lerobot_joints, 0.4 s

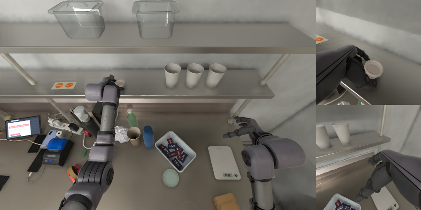R joints 11 22 130 12 -91 68, 518 -332 457, 41 41 -82, 71 -71 0, 96, tips 15 -12 123, 26 105 124, 5 106 125, -16 106 122, -40 102 103. L joints 49 -3 64 -6 -57 62, 794 230 454, 50 -50 -71, -71 -71 0, 37, tips 15 -10 124, 23 -80 126, 5 -43 74, -11 -40 67, -27 -37 60. Torso joints 718. Base. Head 0 52. Camera 236 0 975, 62 0 -78, 0 -100 0
{"right_j1.pos": 11.1, "right_j2.pos": 22.0, "right_j3.pos": 130.1, "right_j4.pos": 11.8, "right_j5.pos": -91.4, "right_j6.pos": 68.5, "right_grip.pos": 100, "right_thumb_x.pos": 15.1, "right_thumb_y.pos": -12.1, "right_thumb_z.pos": 123.1, "right_index_x.pos": 25.9, "right_index_y.pos": 105.5, "right_index_z.pos": 124.4, "right_middle_x.pos": 5.0, "right_middle_y.pos": 106.4, "right_middle_z.pos": 125.3, "right_ring_x.pos": -16.1, "right_ring_y.pos": 106.2, "right_ring_z.pos": 121.7, "right_little_x.pos": -39.7, "right_little_y.pos": 102.1, "right_little_z.pos": 103.2, "left_j1.pos": 49.0, "left_j2.pos": -2.9, "left_j3.pos": 63.7, "left_j4.pos": -5.5, "left_j5.pos": -57.2, "left_j6.pos": 62.5, "left_grip.pos": 38, "left_thumb_x.pos": 15.1, "left_thumb_y.pos": -9.9, "left_thumb_z.pos": 124.4, "left_index_x.pos": 23.5, "left_index_y.pos": -80.1, "left_index_z.pos": 125.7, "left_middle_x.pos": 5.0, "left_middle_y.pos": -43.0, "left_middle_z.pos": 74.4, "left_ring_x.pos": -11.3, "left_ring_y.pos": -40.1, "left_ring_z.pos": 66.6, "left_little_x.pos": -27.0, "left_little_y.pos": -37.5, "left_little_z.pos": 60.1, "t1.pos": 717.9, "forward.pos": 0.0, "left.pos": 0.0, "turn_left.pos": 0.0, "pan.pos": 0.0, "tilt.pos": 51.5}

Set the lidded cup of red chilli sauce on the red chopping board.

{"right_j1.pos": 11.1, "right_j2.pos": 22.0, "right_j3.pos": 130.1, "right_j4.pos": 11.8, "right_j5.pos": -91.4, "right_j6.pos": 68.5, "right_grip.pos": 100, "right_thumb_x.pos": 15.0, "right_thumb_y.pos": -12.0, "right_thumb_z.pos": 123.1, "right_index_x.pos": 25.9, "right_index_y.pos": 105.4, "right_index_z.pos": 124.4, "right_middle_x.pos": 5.0, "right_middle_y.pos": 106.3, "right_middle_z.pos": 125.3, "right_ring_x.pos": -16.1, "right_ring_y.pos": 106.2, "right_ring_z.pos": 121.8, "right_little_x.pos": -39.7, "right_little_y.pos": 102.0, "right_little_z.pos": 103.2, "left_j1.pos": 49.0, "left_j2.pos": -2.9, "left_j3.pos": 63.7, "left_j4.pos": -5.5, "left_j5.pos": -57.2, "left_j6.pos": 62.5, "left_grip.pos": 30, "left_thumb_x.pos": 15.2, "left_thumb_y.pos": -14.9, "left_thumb_z.pos": 124.4, "left_index_x.pos": 23.2, "left_index_y.pos": -72.0, "left_index_z.pos": 125.7, "left_middle_x.pos": 5.0, "left_middle_y.pos": -42.9, "left_middle_z.pos": 74.4, "left_ring_x.pos": -11.2, "left_ring_y.pos": -40.0, "left_ring_z.pos": 66.4, "left_little_x.pos": -26.7, "left_little_y.pos": -37.5, "left_little_z.pos": 59.9, "t1.pos": 717.9, "forward.pos": 0.1, "left.pos": 0.1, "turn_left.pos": 0.0, "pan.pos": 0.0, "tilt.pos": 51.6}
